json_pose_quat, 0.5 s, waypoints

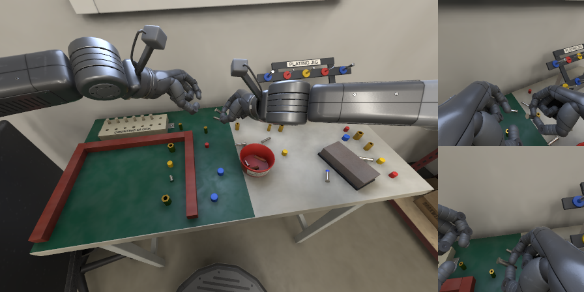R 540 55 89, 7 67 -74, 99 -11 -1, 0, tips 18 37 106, 19 54 107, 6 45 63, -10 42 56, -22 41 51. L 519 107 142, 8 -61 -79, -100 -7 -4, 11, tips 18 -28 106, 18 -65 108, 6 -44 74, -10 -40 66, -21 -39 60. Base. Camera 161 11 407, 64 9 -76, 12 -99 -2
{"right": {"position": [0.540, 0.055, 0.089], "rotation": [0.243, -0.695, -0.622, -0.268], "gripper": 0.000, "thumb": [0.018, 0.037, 0.106], "index": [0.019, 0.054, 0.107], "middle": [0.006, 0.045, 0.063], "ring": [-0.010, 0.042, 0.056], "little": [-0.022, 0.041, 0.051]}, "left": {"position": [0.519, 0.107, 0.142], "rotation": [0.205, 0.688, -0.650, 0.250], "gripper": 0.011, "thumb": [0.018, -0.028, 0.106], "index": [0.018, -0.065, 0.108], "middle": [0.006, -0.044, 0.074], "ring": [-0.010, -0.040, 0.066], "little": [-0.021, -0.039, 0.060]}, "base": [0.000, 0.000, 0.000]}

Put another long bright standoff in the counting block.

{"right": {"position": [0.541, 0.063, 0.103], "rotation": [0.298, -0.641, -0.640, -0.301], "thumb": [0.018, 0.041, 0.104], "index": [0.020, 0.048, 0.104], "ring": [-0.011, 0.042, 0.056], "little": [-0.022, 0.042, 0.050]}, "left": {"position": [0.542, 0.086, 0.137], "rotation": [0.232, 0.668, -0.649, 0.281], "index": [0.018, -0.065, 0.107], "middle": [0.006, -0.044, 0.075], "ring": [-0.010, -0.040, 0.065], "little": [-0.021, -0.039, 0.059]}}
